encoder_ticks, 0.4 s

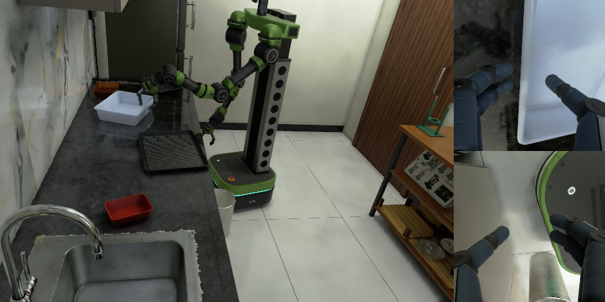R joints -39 -25 80 -51 -42 -91, 260 -151 426, 0 0 -100, -96 26 0, 50, tips 0 -34 145, 12 33 147, -12 33 146. L joints 6 48 72 32 -74 145, 804 215 939, 22 -14 -97, 81 -53 26, 40, tips 0 29 146, 12 -28 146, -12 -28 146. Torso joints 487. Base. Camera 1167 1980 1709, -40 -77 -50, -91 40 11
1608,1769,2963,1465,1572,1016,50,0,-34,145,12,33,147,-12,33,146,2113,2589,2864,2415,1206,3698,40,0,29,146,12,-28,146,-12,-28,146,487,0,0,2048

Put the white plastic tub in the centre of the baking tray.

1608,1769,2963,1465,1572,1016,50,0,-34,145,12,33,146,-12,33,146,2112,2575,2845,2419,1235,3680,28,0,22,146,12,-23,146,-12,-22,146,487,0,0,2048
